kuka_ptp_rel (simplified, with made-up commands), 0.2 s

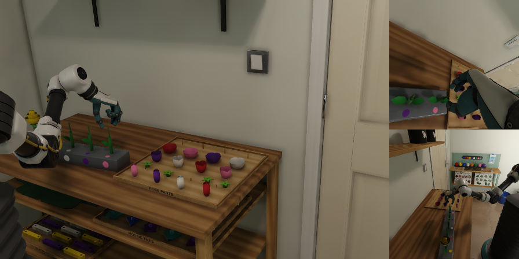R joints 49 -5 71 -32 -93 43, 629 -271 172, 0 0 -100, 65 -76 0, 31, tips 14 24 125, 24 70 126, 6 69 125, -10 41 65, -21 39 59. Torso joints 380. Base. Camera -790 -646 693, 93 4 -37, 2 -100 -5

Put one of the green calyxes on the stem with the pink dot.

PTP_REL {A1 -0.81, A2 2.25, A3 3.58, A4 2.40, A5 -1.69, A6 -2.53}
GRIP(30.7)
SET_ring({ring_x 0.0, ring_y -1.0, ring_z 0.2})
